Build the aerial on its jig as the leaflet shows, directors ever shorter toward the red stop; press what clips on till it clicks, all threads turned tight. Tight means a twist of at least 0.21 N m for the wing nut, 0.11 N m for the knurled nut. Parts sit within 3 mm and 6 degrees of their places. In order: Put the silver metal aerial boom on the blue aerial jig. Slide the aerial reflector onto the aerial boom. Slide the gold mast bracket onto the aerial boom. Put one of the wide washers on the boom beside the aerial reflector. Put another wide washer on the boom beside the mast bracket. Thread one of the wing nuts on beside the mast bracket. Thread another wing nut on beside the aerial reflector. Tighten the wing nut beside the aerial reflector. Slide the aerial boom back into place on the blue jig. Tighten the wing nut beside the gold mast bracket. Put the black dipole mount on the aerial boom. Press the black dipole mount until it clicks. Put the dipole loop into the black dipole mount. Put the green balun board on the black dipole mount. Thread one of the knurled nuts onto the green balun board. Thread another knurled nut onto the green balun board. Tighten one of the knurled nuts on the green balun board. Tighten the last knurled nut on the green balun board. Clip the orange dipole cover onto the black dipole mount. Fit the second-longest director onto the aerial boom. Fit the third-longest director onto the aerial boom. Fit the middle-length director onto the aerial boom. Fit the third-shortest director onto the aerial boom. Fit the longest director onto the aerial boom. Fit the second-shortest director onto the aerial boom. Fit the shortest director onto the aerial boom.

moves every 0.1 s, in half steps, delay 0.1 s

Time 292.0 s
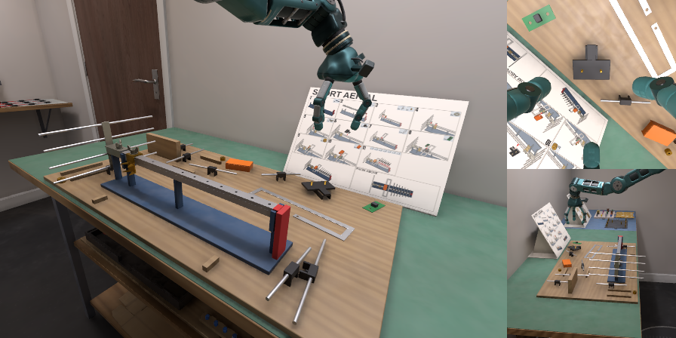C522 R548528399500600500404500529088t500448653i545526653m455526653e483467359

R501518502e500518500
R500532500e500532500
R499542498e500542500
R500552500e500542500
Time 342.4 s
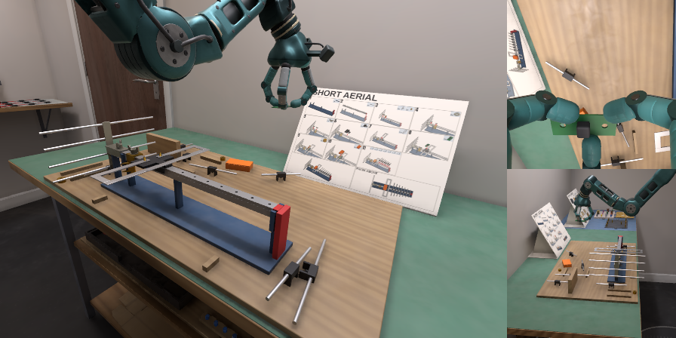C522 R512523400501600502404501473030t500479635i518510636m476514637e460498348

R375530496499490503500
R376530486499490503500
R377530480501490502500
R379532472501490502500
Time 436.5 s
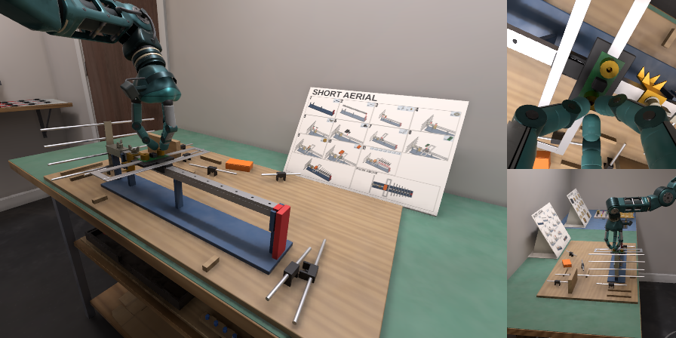C522 R449542384499600500416499554008t500489653i511507654m489506653e419475332

R500498496499378498500i498499499
R502500496499376498500
R502502499500376500500
R502502499500376500500
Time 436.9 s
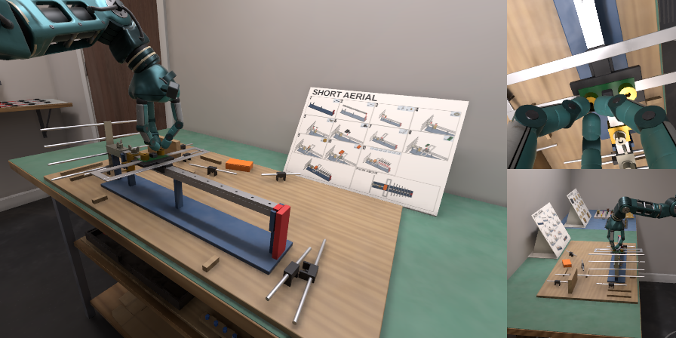C522 R449542384500600499408499460007t500489653i510506653m490506653e415491314

R502502499502384499500
R502508499503426501500
R502516499503478501500
R499514498500542500500
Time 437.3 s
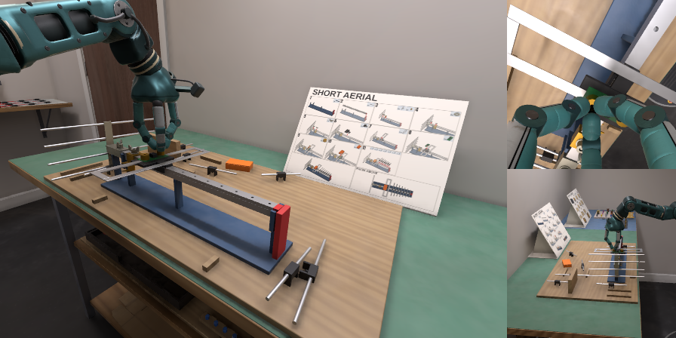C522 R449543384500600501442501419007t500489653i510506653m490506653e417495308

R499512498498590501500
R500512500498618501500i499500500m501500500
R501512502498626501500
R500512500498628501500
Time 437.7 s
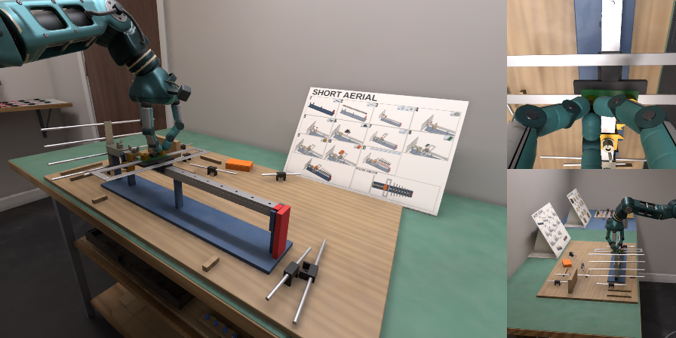C522 R449543384500600501406500467006t500489653i510506653m491505652e415492313

R500512500499626498500
R501510502497616499500
R501510502497604499500
R500508500497586499500i499499500
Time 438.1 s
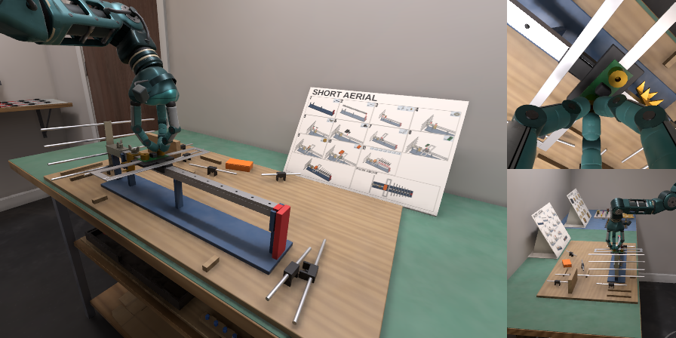C522 R449543384500600501417499556006t500489652i510506653m491505652e418476330

R500500500497550499500
R500494500498506501500
R500494500500454500500
R501496497499414498500
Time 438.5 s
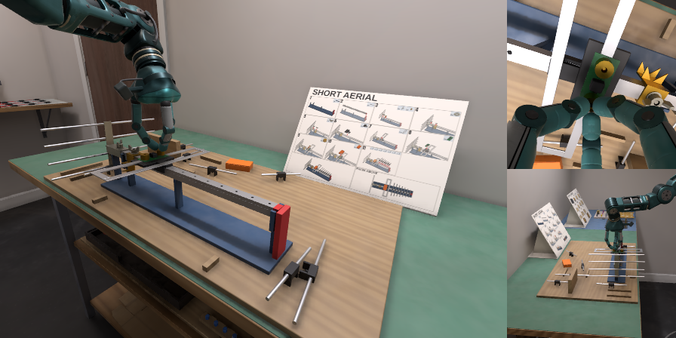C522 R449542384499600501421499562005t500489653i509505653m491505652e419475331

R500498496499390498500
R500498496499380498500
R501500497500376500500i500500499
R502502499500376500500
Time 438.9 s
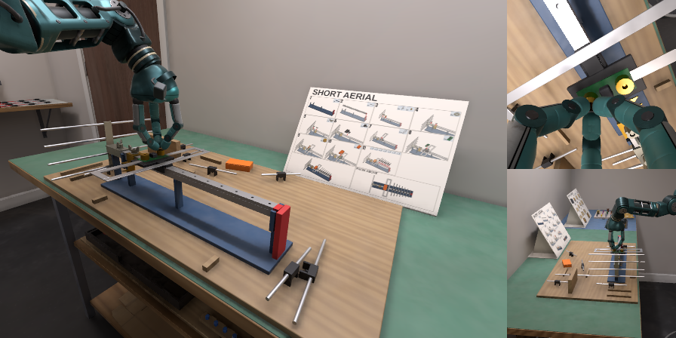C522 R448542384500600500401499483005t500489653i509505652m491505652e415489317

R502502499500376500500
R502500499502380499500
R502498499502420499500
R502500499502466499500
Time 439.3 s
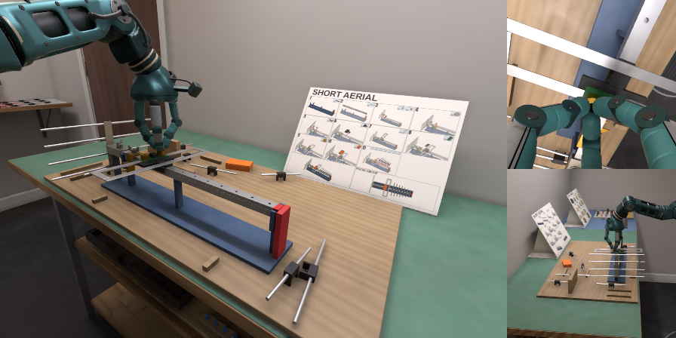C522 R449542384501600500438500421005t500489653i509505652m491505652e416494309

hold
hold
hold
hold
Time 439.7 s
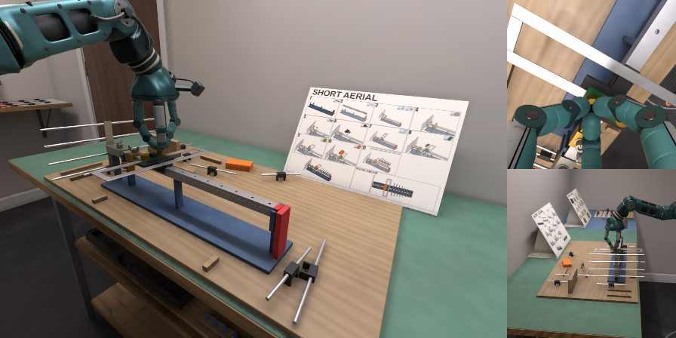C522 R449542384501600500444501417005t500489653i509505652m491505652e417495308

R499500498
R499500498
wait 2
R499510498
R499516498500508500500
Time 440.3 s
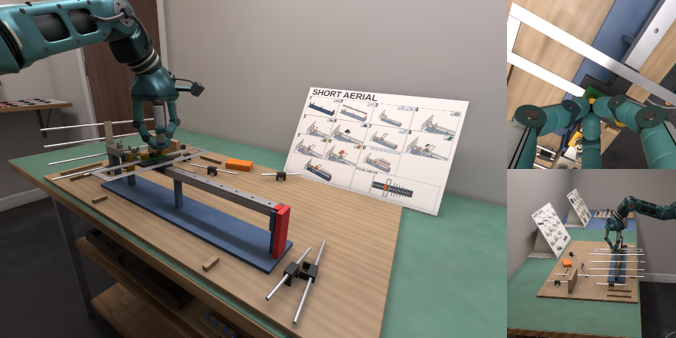C522 R449543384501600500444501417005t500489653i509505652m491505653e416495307

R499514498499548503500
R502512499499590503500i500500501
R502512499498616501500m499501501
R500512500497624499500
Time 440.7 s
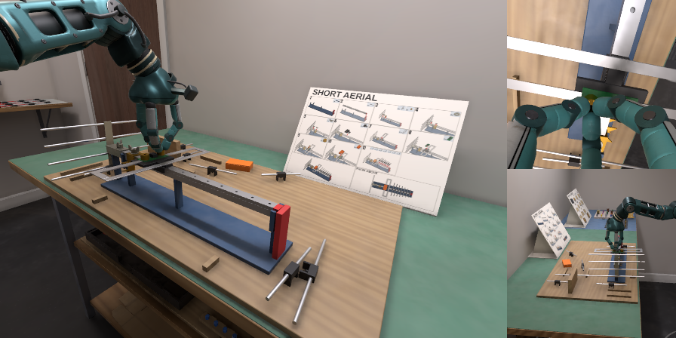C522 R449543383499600501415500447005t500489653i509505652m491505652e416494310

R500512500497628499500
R502512499497626499500
R502512499497616499500m498501501
R502512499497606499500
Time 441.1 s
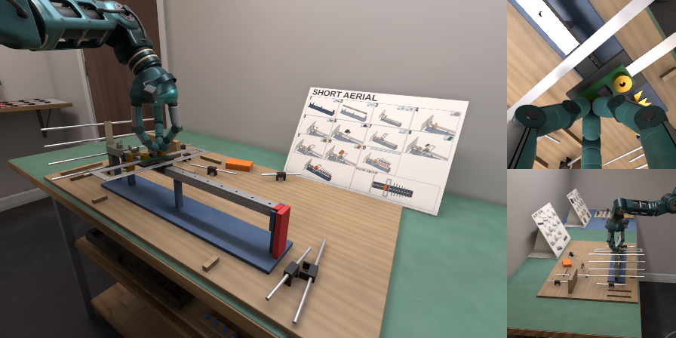C522 R449543384500600501405500532005t500489652i509505652m491505652e416484323

R502508499498586501500i501501501
R501500497498548501500
R501494497498500501500m501500499
R501494497500444500500
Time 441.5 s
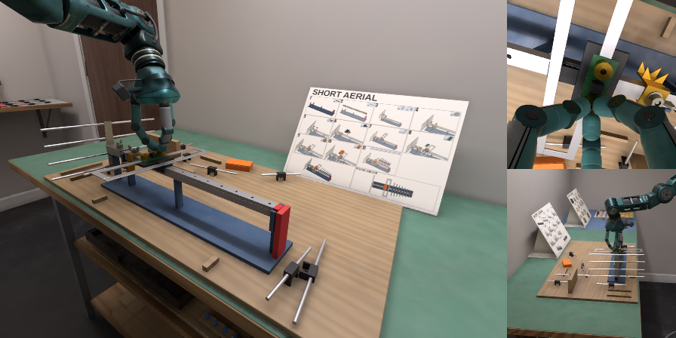C522 R449543384500600500429500570006t500489652i510506653m490506653e419472333

R499496498500404500500
R498498497500384500500i499500500
R499498498500378500500
R501502497500376500500
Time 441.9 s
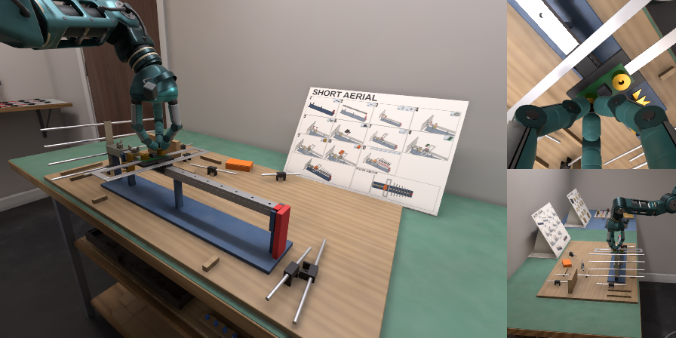C522 R448542384499600500401499512006t500489653i510506653m491505652e416483324

R502502499502376499500
R502500499502376499500
R502502499502386499500
R502510499502430499500
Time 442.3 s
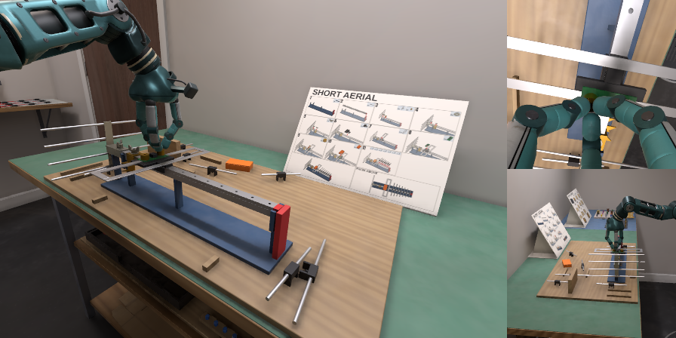C522 R449542383500600499428500431005t500489653i509505653m491505652e415494311

R500516500502484499500
R500514500500548500500
R500512500499594503500m500500501
R500512500499620503500
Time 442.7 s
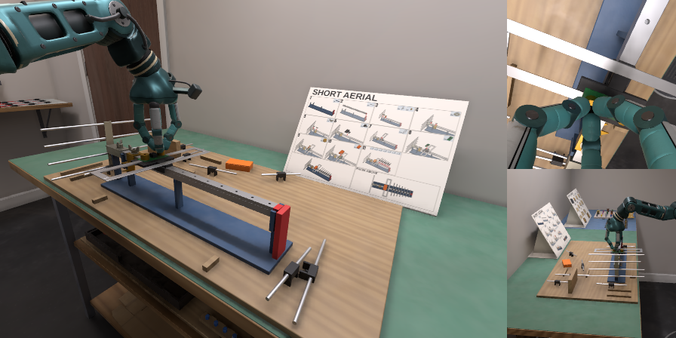C522 R449543383501600501426501432005t500489653i509505652m490506652e416495308

R498512501498626501500
R498512501497628499500
R500512500497626499500
R500512500497616499500i501501500
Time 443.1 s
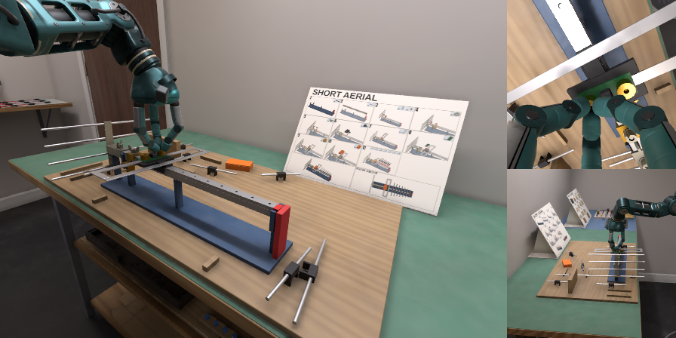C522 R449543384500600501403499524005t500489652i509505652m491505652e416483324

R500512500497606499500
R502506499497582499500
R502498499497544499500
R501494497498496501500
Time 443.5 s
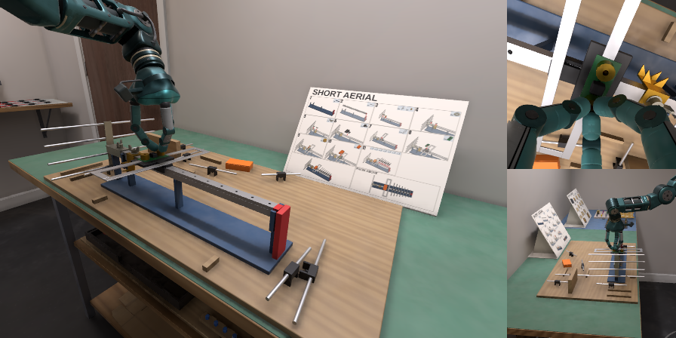C522 R449543384500600501429500571005t500489652i510506652m491505652e419472333

R501494497500442500500
R498496497500402500500
R498498497499384498500i499500500
R501498497499378498500
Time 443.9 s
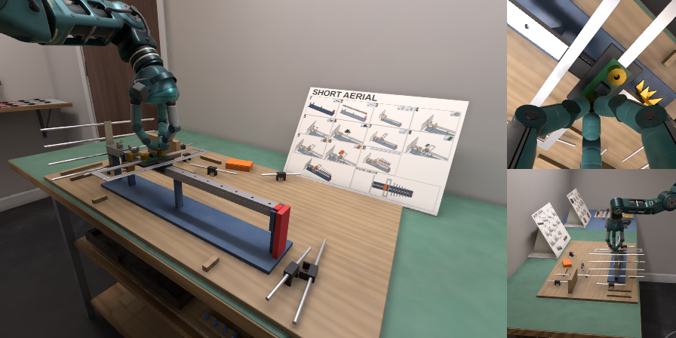C522 R449542384500600500402500521006t500489653i510506652m491505653e416484323

R501500497500376500500
R502502499500376500500
R502502499500374500500
R502502499502390499500
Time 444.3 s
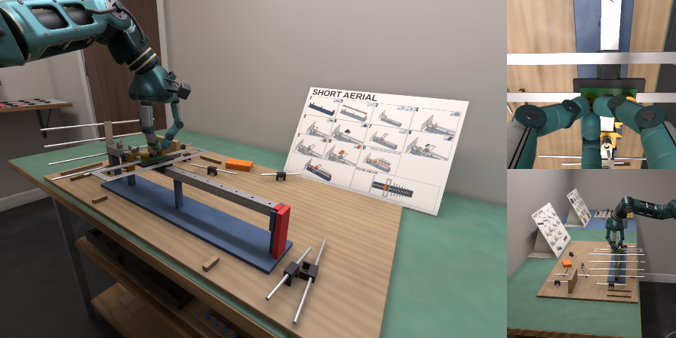C522 R449542384500600499416499446006t500489653i509505652m491505653e415492313

R502510499502436499500
R502516499502492499500
R499514498501552502500
R499512498499596503500
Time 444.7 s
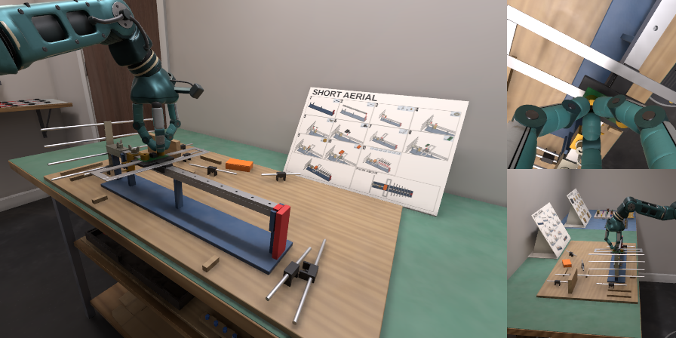C522 R449543383500600501432501427005t500489653i509505652m491505652e416495308

R500512500498620501500
R501512502498628501500
R500512500497628499500
R502512499497626499500
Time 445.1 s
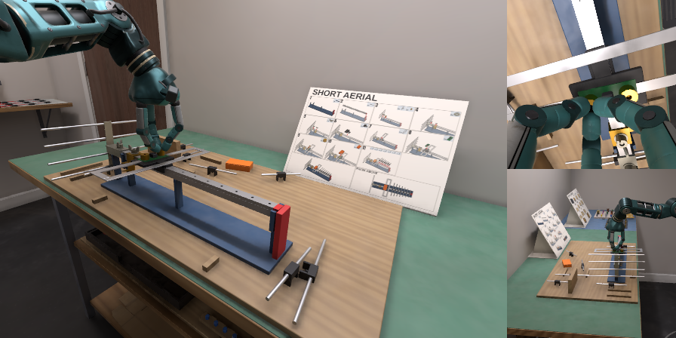C522 R449543384500600501400500505005t500489652i509505652m491505652e415487320

R502510499497616499500i500500501
R502510499498604501500
R501506497498578501500
R501498497497542499500i500500501
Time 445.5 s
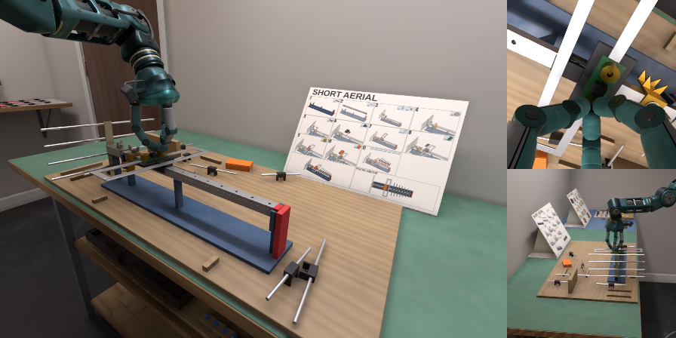C522 R449543384500600502427499569005t500489652i509505652m491505653e419473333

R501494497497490499500
R501494497497436499500
R498496497498400501500
R498498497500382500500i500500499
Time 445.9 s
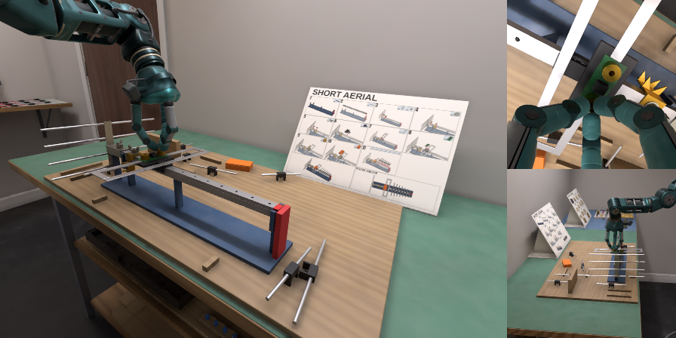C522 R449542384500600500413500549006t500489653i510506653m491505653e418477330

R501500497500376500500
R501502497499376498500
R502500499501376497500
R502500499502376499500
